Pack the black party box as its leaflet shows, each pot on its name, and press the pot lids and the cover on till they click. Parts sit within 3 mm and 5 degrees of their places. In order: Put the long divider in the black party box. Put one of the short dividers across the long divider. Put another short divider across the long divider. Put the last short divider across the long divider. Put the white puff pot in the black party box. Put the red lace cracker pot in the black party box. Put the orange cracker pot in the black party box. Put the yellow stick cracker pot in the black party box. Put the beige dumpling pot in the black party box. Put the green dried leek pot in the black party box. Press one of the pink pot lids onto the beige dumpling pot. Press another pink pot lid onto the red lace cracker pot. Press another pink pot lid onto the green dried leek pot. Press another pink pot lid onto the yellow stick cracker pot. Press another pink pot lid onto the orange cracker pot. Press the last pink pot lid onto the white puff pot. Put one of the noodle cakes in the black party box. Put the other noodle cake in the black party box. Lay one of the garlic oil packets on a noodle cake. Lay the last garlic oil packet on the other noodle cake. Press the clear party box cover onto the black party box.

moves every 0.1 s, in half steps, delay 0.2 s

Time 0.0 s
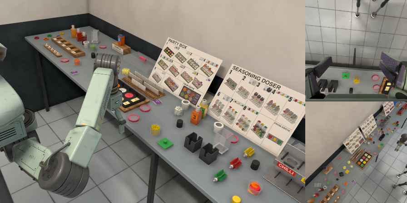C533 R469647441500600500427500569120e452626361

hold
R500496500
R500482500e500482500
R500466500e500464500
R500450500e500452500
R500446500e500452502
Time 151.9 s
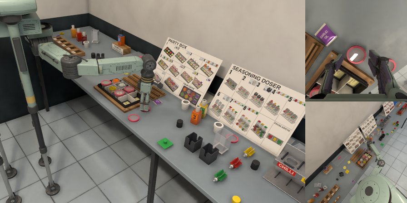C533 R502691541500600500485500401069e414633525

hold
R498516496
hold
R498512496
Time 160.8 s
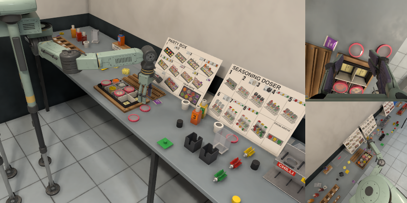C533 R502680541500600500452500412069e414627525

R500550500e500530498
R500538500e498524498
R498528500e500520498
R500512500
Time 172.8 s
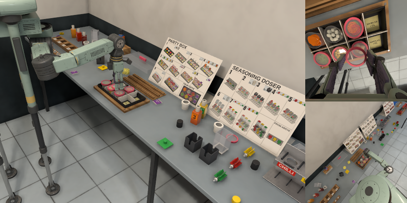C533 R459675564501600499545499411057e389628510

R422502543502484502500
R439502535502488502500
R456502524502492502500
R477500512
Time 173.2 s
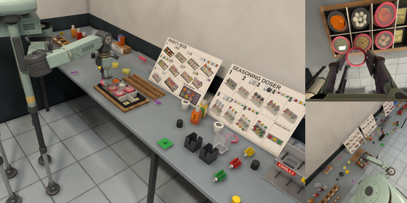C533 R442675575501600499557499418057e382623508

R492500503500498500500
hold
hold
hold
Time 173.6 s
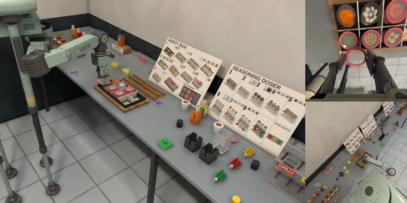C533 R438675577500600500559500419057e381624507

B501498499
B502495497
B504491495
B506486493
B508482491
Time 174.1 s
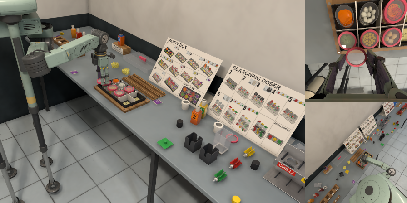C533 R439675575500600500559499419057e381623507

B509479489
B510476487
B512473485
B513469483
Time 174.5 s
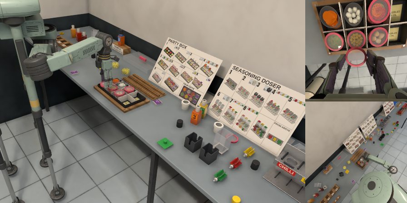C533 R446675567500600500557500418057e386623500

B515466482
B516463481
B516462480
B517459478
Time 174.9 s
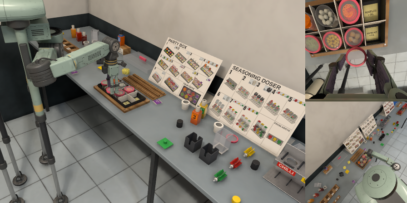C533 R457675551500600500552500415057e393623488

R500500500 B518457477
B519456476
B519455476
B520453475
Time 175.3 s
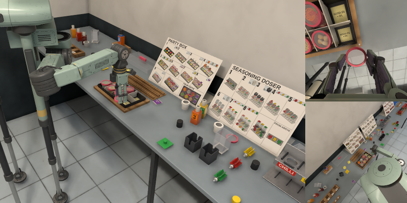C533 R470675529500600500547500412057e403623471

B520452475
B520452475
B519453475
B519454475
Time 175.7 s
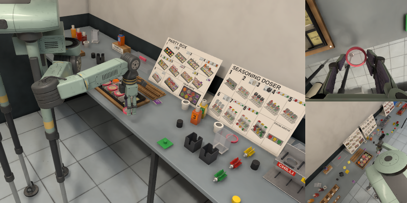C533 R484675505500600500540500409057e412623452

B519455476
B519455476
B518458478
B517459479
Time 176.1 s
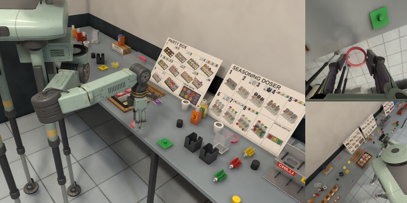C533 R495675479500600500534500406057e420624431

B516462480
B515464480
B514467482
B513470484
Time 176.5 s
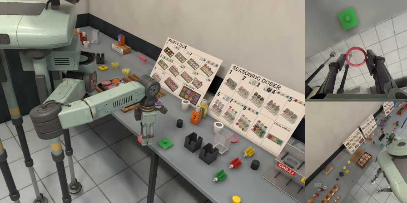C533 R504675456500600500528500404057e426624412

B512472485
B511476487
B509479489
B507483491
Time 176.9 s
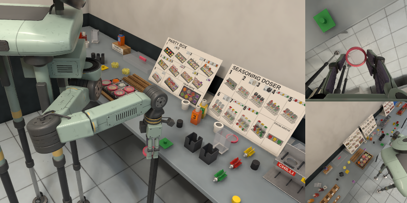C533 R509675438500600500523500403057e429624398

B506487493
B504491495
B503495497
hold
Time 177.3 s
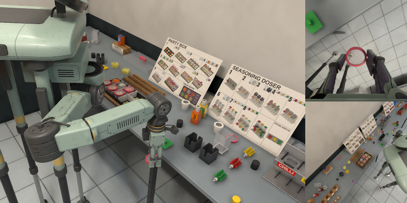C533 R512675429500600500521500402057e431624389

hold
hold
hold
hold
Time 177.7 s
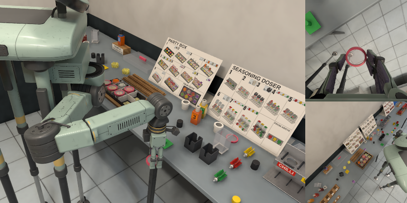C533 R512675428500600500521500402057e432624388

R504494522500496500500
R510490547500494500500
R515486576500490500500
R518486592500486500500
R519486604500482500500
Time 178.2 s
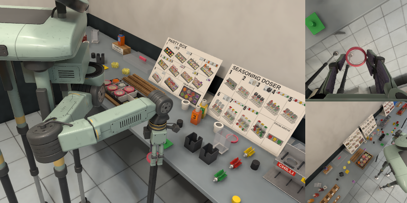C533 R513674432500600499523499403057e435622388

R520486612502480500500
R520488610502478500500
R518488614502476500500
R514488616502476500500
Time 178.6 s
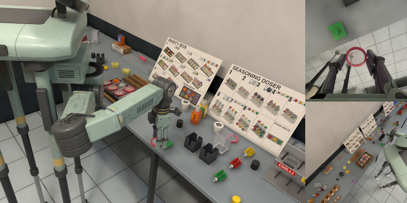C533 R517671453500600499534499406057e454616389

R508490613502476500500
R500492612502474500500
R492494614502474500500
R482496615502472500500
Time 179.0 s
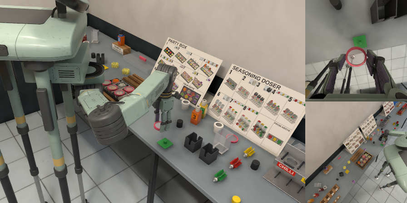C533 R520669477500600499550499413057e478610397

R474500608502472500500
R464502607502472500500e585488580
R456504607502472500500e584496588
R449506602502472500500e586520590
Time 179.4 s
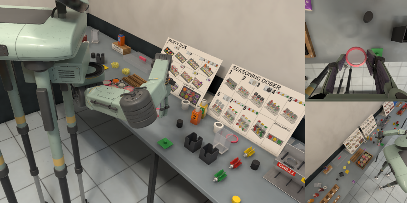C533 R516668500500600499566499425057e498605412

R445508597502472500500e580522598
R443508597500472500500e570510611
R443508597500472500500e556494617
R439510599502470500500e543488622
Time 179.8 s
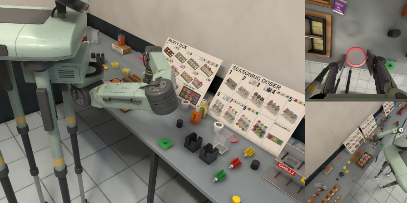C533 R506669522500600500580500440057e516606432

R439512599502470500500e535490626
R439510595502472500500
R439510595502474500500e519506626
R439512593502476500500e517534628
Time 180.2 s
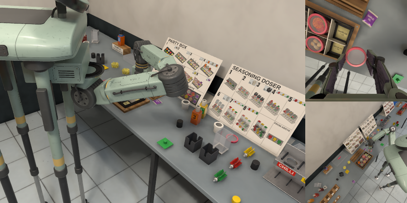C533 R493671542501600499591499458057e526604458

R439514593502476500500e509540627
R437516595502476500500e493524626
R437514595502476500500e481512619
R437514593502478500500
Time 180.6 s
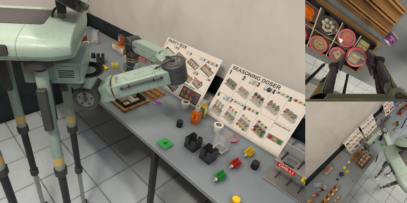C533 R480674562500600499597499475057e529609486

R440516591502480500500
R442516589502482500500
R444514585502484500500
R456510566502488500500
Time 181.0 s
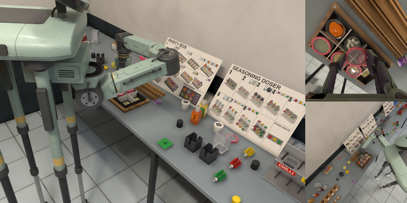C533 R467677581500600499600500491057e523611511

R470508545502492500500
R484504527502496500500
R492502517
R497500508500498500500
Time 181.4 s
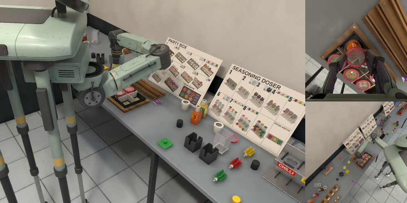C533 R457680595500600500600500501057e515613526

R500500502
hold
hold
R498504504
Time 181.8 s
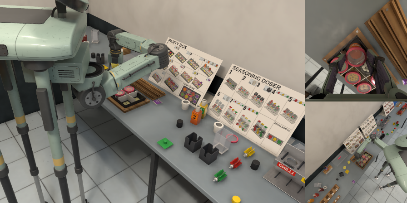C533 R456680597500600500600500502057e514614529

R495510508
R497510506
R500506502502498500500
hold
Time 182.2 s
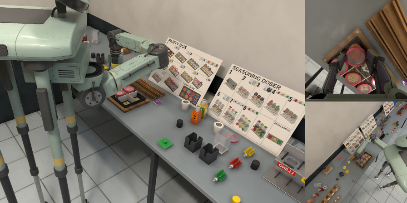C533 R456681598500600500600500502057e513614529

hold
hold
R500502500
R500506500
R500510500
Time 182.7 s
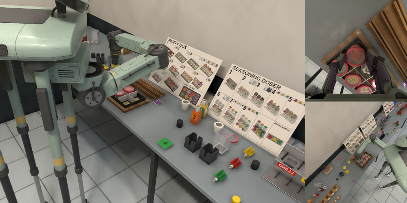C533 R455682598500600500600500503057e514615529

R500510500
R500510500
R500510500
R500510500
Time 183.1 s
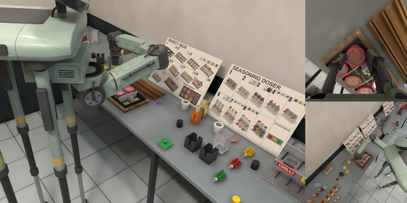C533 R455683598500600500600500503057e514615529

R500512500
R500516500
R500520500
R500500500
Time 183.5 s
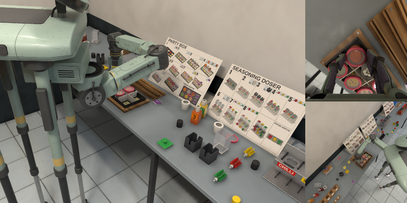C533 R455684598500600501600500503057e514616529

hold
hold
hold
hold
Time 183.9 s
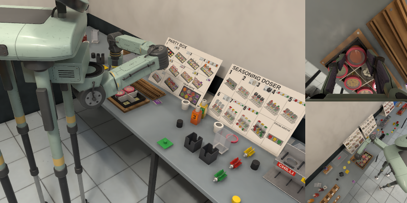C533 R455684599500600500600500503057e514616530

hold
R500502500500500500510
R500500500500502500505
hold
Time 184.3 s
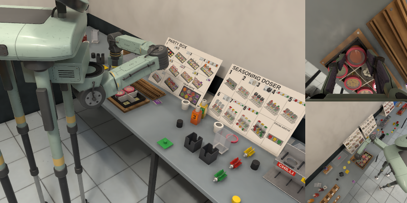C533 R455684598500600500600500503058e514616530

hold
hold
hold
R502478498
R511456493498500500507
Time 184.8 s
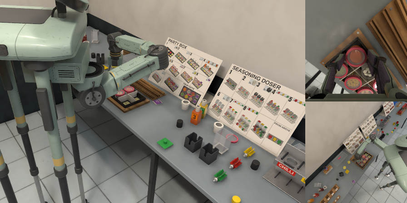C533 R455684598500600500600500502062e514616530

R533446471
R557454449
R576468433
R583480427
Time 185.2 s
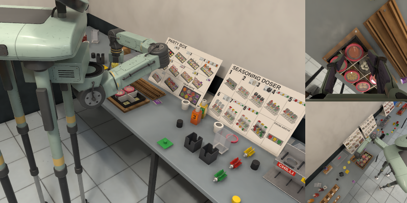C533 R458677596501600500600499502066e515612526

R585488425
R587488422
R585488423
R585488425
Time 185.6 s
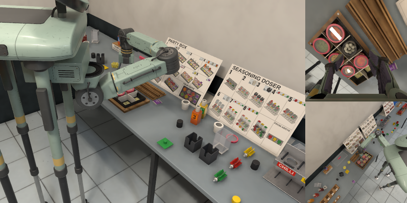C533 R475672581500600500600500502069e525610506

R585490425
R587488424
R587488424e505518396
R587488424e499520400
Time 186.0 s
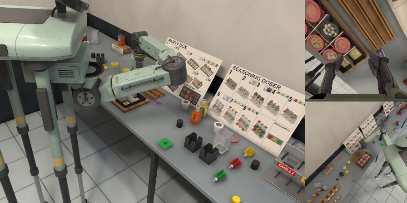C533 R493669566500600500600500502069e530610483

R585490425e492516405
R585488423e486512408
R585488423e482510414
R587488424
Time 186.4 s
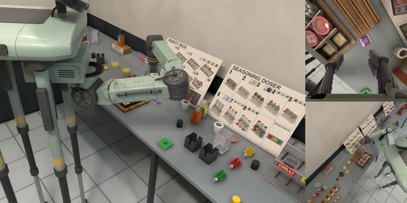C533 R511667550500600500600500502069e529614461

R589488424
R585488425
R587490427
R589494428500500500500e470482449
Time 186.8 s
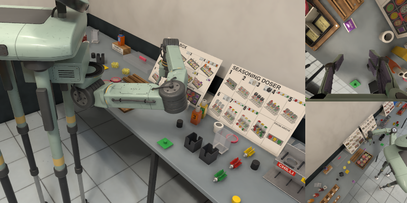C533 R529664534500600500600500502069e525616444

R593498430e473476461
R596500434
R598506439
R602510441
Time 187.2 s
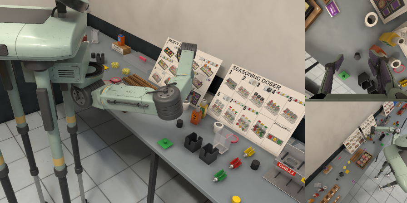C533 R548663519500600500600500503069e520615434

R601514445
R601518451
R604524457
R606528459
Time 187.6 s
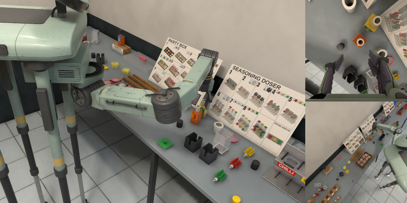C533 R568664506499600500600501503069e519617432

R606530463
R606530463
R597528467
R589526470
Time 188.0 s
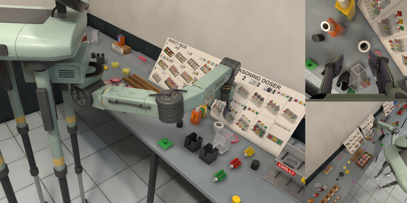C533 R590670497499600500600501503069e523621438

R570518478
R549514486
R527508494
hold
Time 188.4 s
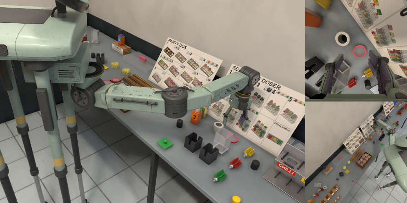C533 R608675490499600500600501502069e528624450

hold
hold
hold
hold
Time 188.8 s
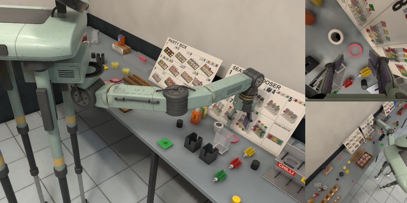C533 R611676489500600500600500503069e529624453

R498516500
R496534498
R495554493
R495560491
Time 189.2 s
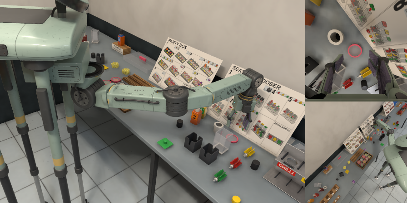C533 R611678489500600500600500503069e529625452

R494556495
R498548498
R500536500
R500528500
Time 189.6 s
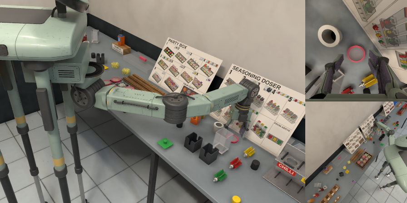C533 R610689488500600500600500503069e529630449

hold
R500504500
R500500502
hold
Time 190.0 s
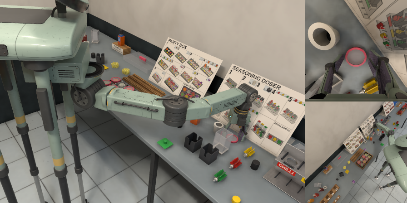C533 R610694488500600500600500502069e529633449

hold
hold
R500500500500498500470
hold
R500500500500500500500
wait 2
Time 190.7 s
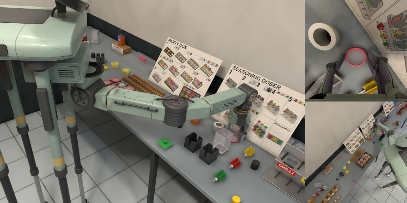C533 R610694488500600500600500503062e529633449

hold
hold
hold
hold
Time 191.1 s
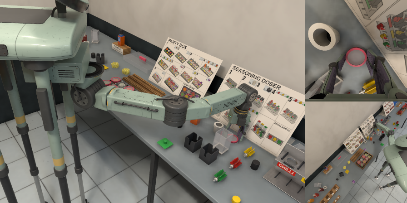C533 R610694488500600500600500503057e529633449

hold
R500476500
R500450500
R498422500
R492408503
R472406520
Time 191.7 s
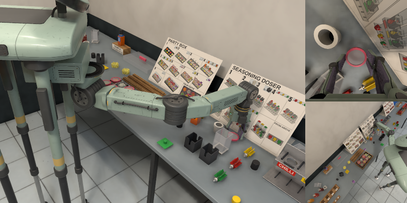C533 R610689488500600500600500503057e529631449

R449414536
R430430546
R419444551
R411458556
